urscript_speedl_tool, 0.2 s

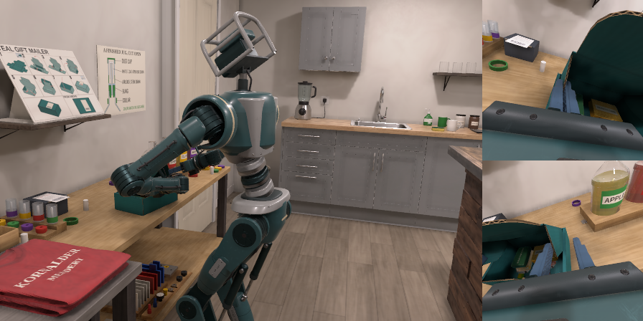R -284 433 1811, -85 39 35, 38 1 92, 39. L -403 460 1621, -90 18 40, 39 -10 92, 2. Base. Camera 574, 1 20 98, 100 -4 0

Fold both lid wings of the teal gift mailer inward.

speedl(in_tool([0.088, 0.042, 0.019, 0.69, -0.68, -1.34]), a=5) # right
rq_move(88) # right
speedl(in_tool([0.000, 0.000, 0.000, 0.00, 0.00, 0.00]), a=5) # left
rq_move(255) # left
set_base([0.000, 0.000, 0.00])
